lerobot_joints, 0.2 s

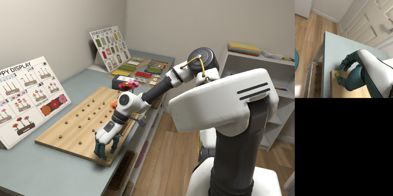R joints -16 134 120 -6 26 92, 446 -183 60, 0 0 -100, 37 93 0, 21, tips 15 29 124, 24 65 125, 7 65 125, -10 40 66, -21 39 60. Torso joints 178. Base. Camera 150 252 618, 31 -82 -49, -91 -41 11
{"j1.pos": -15.7, "j2.pos": 134.2, "j3.pos": 119.9, "j4.pos": -6.1, "j5.pos": 25.6, "j6.pos": 92.2, "grip.pos": 22, "thumb_x.pos": 14.9, "thumb_y.pos": 28.5, "thumb_z.pos": 123.9, "index_x.pos": 23.8, "index_y.pos": 64.7, "index_z.pos": 125.3, "middle_x.pos": 6.5, "middle_y.pos": 64.9, "middle_z.pos": 125.2, "ring_x.pos": -9.8, "ring_y.pos": 40.4, "ring_z.pos": 66.2, "little_x.pos": -21.4, "little_y.pos": 38.9, "little_z.pos": 59.5, "t1.pos": 178.1, "forward.pos": 0.0, "left.pos": 0.0, "turn_left.pos": 0.0}

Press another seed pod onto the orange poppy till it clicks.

{"j1.pos": -16.3, "j2.pos": 134.0, "j3.pos": 119.9, "j4.pos": -6.1, "j5.pos": 25.1, "j6.pos": 91.7, "grip.pos": 22, "thumb_x.pos": 15.0, "thumb_y.pos": 28.3, "thumb_z.pos": 123.9, "index_x.pos": 23.7, "index_y.pos": 64.3, "index_z.pos": 125.3, "middle_x.pos": 6.5, "middle_y.pos": 65.3, "middle_z.pos": 125.2, "ring_x.pos": -9.9, "ring_y.pos": 40.4, "ring_z.pos": 66.4, "little_x.pos": -21.1, "little_y.pos": 39.0, "little_z.pos": 59.6, "t1.pos": 178.1, "forward.pos": 0.1, "left.pos": 0.1, "turn_left.pos": 0.0}
